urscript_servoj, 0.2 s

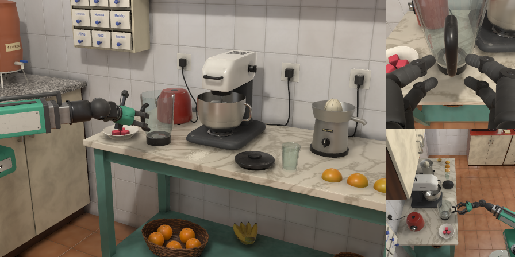R joints -54 12 18 54 -43 28, 349 636 134, -1 91 -41, 100 1 0, 40, tips 18 -28 147, 18 28 146, -18 28 146, -18 -28 146. Torso joints 704. Camera 1345 -744 658, -46 83 -31, 88 48 0
servoj([-0.9378, 0.012, 0.018, 0.9340, -0.7539, 0.4956])
rq_move(175)
set_thumb([0.018, -0.028, 0.147])
set_index([0.018, 0.028, 0.146])
set_middle([-0.018, 0.028, 0.146])
set_ring([-0.018, -0.028, 0.146])
set_torso([0.704])

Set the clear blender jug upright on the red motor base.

servoj([-0.9610, 0.018, 0.024, 0.9105, -0.7245, 0.5280])
rq_move(174)
set_index([0.018, 0.028, 0.147])
set_middle([-0.018, 0.028, 0.147])
set_ring([-0.018, -0.028, 0.147])
